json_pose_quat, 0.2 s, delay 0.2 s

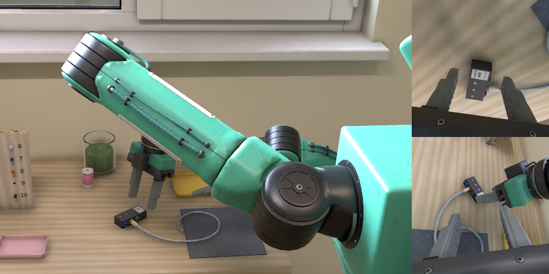R 464 335 152, 39 74 -55, 77 6 63, 50. L 562 445 47, -16 22 -96, -81 -59 0, 56. Camera -775 534 901, 88 -15 -46, -14 -99 5
{"right": {"position": [0.464, 0.335, 0.152], "rotation": [0.055, -0.497, -0.727, -0.470], "gripper": 0.050}, "left": {"position": [0.562, 0.445, 0.047], "rotation": [0.064, -0.882, 0.450, 0.121], "gripper": 0.056}}

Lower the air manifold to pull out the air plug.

{"right": {"position": [0.463, 0.335, 0.152]}, "left": {"position": [0.569, 0.435, 0.113], "rotation": [0.064, -0.882, 0.450, 0.122]}}
